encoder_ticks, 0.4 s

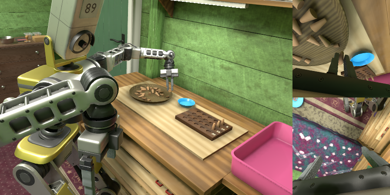R joints 160 75 -133 117 -65 106 -141, 318 -346 254, 0 0 -100, 0 100 0, 110. L joints 95 87 -102 57 -60 87 59, 362 597 76, 19 -40 -90, 98 5 18, 15. Torso joints 341. Base. Camera 487 -716 636, -18 88 -43, 97 23 6
3865,2903,540,3380,1312,3254,447,110,3124,3037,888,2699,1367,3033,2715,15,341,0,0,2048

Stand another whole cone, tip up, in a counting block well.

3865,2903,540,3380,1312,3254,446,110,3076,3035,911,2843,1491,2888,2386,11,341,0,0,2048
